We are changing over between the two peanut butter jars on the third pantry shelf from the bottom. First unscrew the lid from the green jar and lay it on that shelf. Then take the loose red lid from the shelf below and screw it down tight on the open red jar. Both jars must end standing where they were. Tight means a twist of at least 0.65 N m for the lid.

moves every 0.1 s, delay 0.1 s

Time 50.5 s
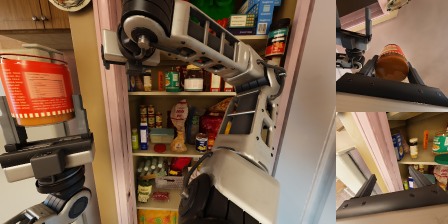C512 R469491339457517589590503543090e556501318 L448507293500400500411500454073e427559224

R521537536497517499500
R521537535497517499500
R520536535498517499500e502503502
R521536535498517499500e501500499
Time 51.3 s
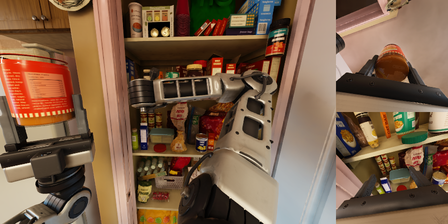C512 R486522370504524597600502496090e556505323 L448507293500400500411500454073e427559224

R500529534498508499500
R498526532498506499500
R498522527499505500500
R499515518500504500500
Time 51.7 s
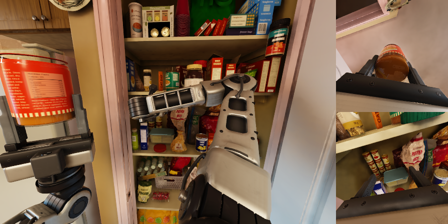C512 R486534384516526595599500484090e549506329 L448507293500400500411500454073e427559224

R500507509
R500502503
hold
hold
hold
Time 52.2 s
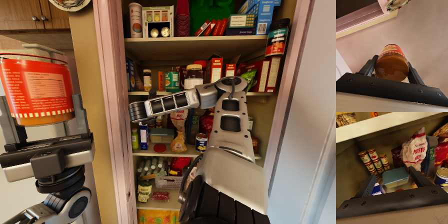C512 R486538388518526595598500481090e546508331 L448507293500400500411500454073e427559224

hold
R500499499 L500497499
L500496499
R500499499
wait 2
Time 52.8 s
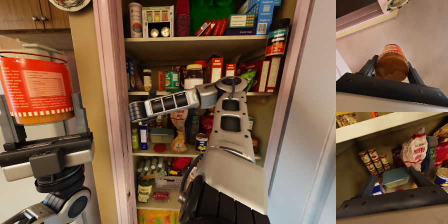C512 R486537388518526595598500481090e546508331 L448506293500400500411500454073e427559224

hold
R500503500 L501501500
R500508500e500510501 L501506500e500504501
R500515500e501518500 L500513500e499511501
R500521500e500522500 L500519500e499519500
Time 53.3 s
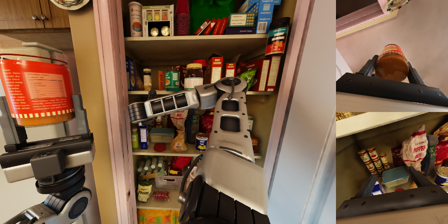C512 R486538388518526595598500481090e546507332 L449507293500400500411500454073e427558225

R500524500e500522501 L500523500e500523500
R501526500e499522501 L500524500e501524500
R501523500e500521500 L500521500e500521500
R500521499e500521500 L501519500e500519500
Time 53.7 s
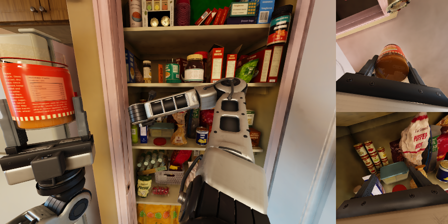C512 R486539388518526595598500481090e546507332 L448508293500400500411500454073e427558224

R500520499e500521500 L501518499e500519500
R500520500e500521500 L500518500e500520500
R500521500e500521500 L500519500e500521500
R500520500e500521500 L500518500e500520500
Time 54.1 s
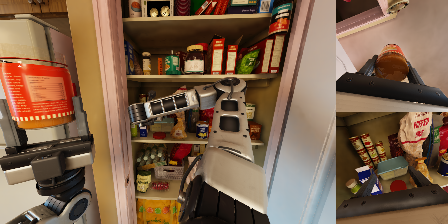C512 R486539388518526595598500481090e546507332 L448508293500400500411500454073e427558224

R501520500e500520500 L500518500e499519500
R501519500e500520500 L500517499e499518500
R500519499e500520500 L500517499e499519500
R500519499e500520500 L500517500e500519500
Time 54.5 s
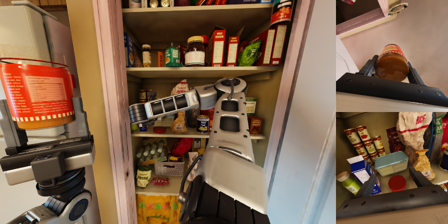C512 R486539388518526595598500481090e546507332 L448508293500400500411500454073e427558224

R500516500e500518499 L500514500e500517500
R500510500e501514498 L501508500e499511500
hold
hold
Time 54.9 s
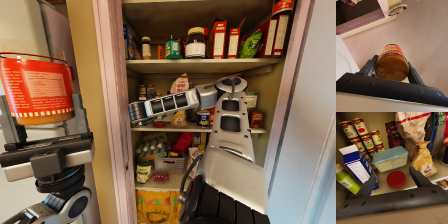C512 R486537388518526595598500481090e546508332 L449506293500400500411500454073e427558224

hold
hold
hold
R502505504502500499497
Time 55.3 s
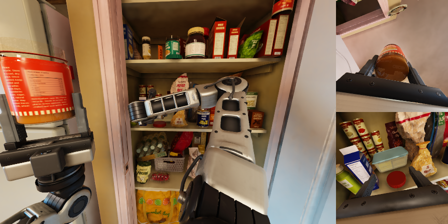C512 R486537388518526595598500481090e547508331 L449506293500400500411500454073e427558225

R503510508506500499500
R504518515510500498500
R505524519512500498500
R505525518510500498500e488504508
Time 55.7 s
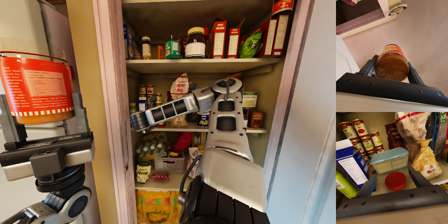C512 R487543393519515597598500481087e545509333 L449506293500400500411500454073e427558225

R505521514506500499500e487499505
R503513509e491499503
R501509506
hold
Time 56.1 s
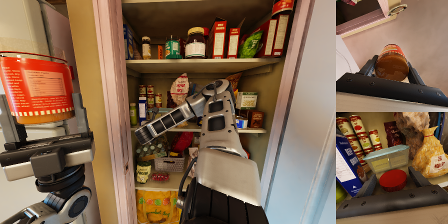C512 R489551399519507598598500481087e540510336 L449506293500400500411500454073e427558225

hold
R501499500500500500460
R501500500500500500460
R500500500500500500460
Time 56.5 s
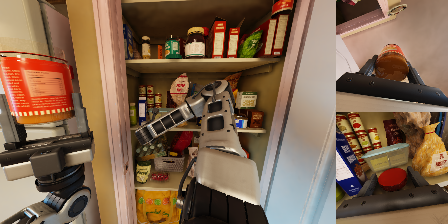C512 R489552399519507598598500481073e540511336 L449506293500400500411500454073e427558225

R500500499500500500490
R500500500500500500490
R500500500500500500490
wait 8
R500497499
R500492496
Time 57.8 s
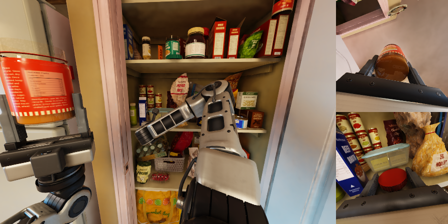C512 R489552399519507598598500481073e540511336 L449506293500400500411500454073e427558225

R499481489
R498471482
R497464475
R496460470500499500500
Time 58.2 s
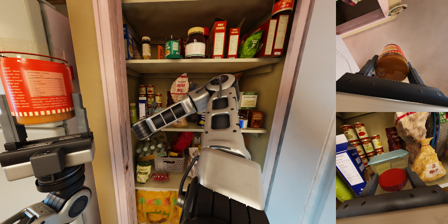C512 R488542393519508598598500481073e542507333 L449506293500400500411500454073e427558225

R493459467500495500500
R490460466500492500500
R487462466501490500500e515491482
R484463466501489500500e514496486
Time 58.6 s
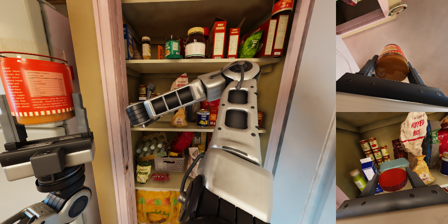C512 R484525379510507599599500490073e547499324 L449506293500400500411500454073e427558225

R483463465500488500500e514504495
R484463465500487500500e512504496
R484463465500487500500e509498492
R483463464500488500500e505495490
